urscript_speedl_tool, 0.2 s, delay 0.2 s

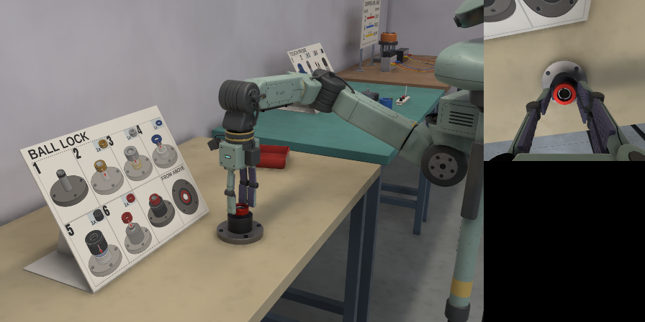R -5 481 1115, 0 100 0, 61 0 79, 46. Base. Camera 1423, 0 32 95, 100 0 0

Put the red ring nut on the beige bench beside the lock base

speedl(in_tool([-0.002, 0.002, -0.002, -0.01, 0.01, 2.06]), a=5)
rq_move(157)
set_base([0.000, 0.000, 0.00])
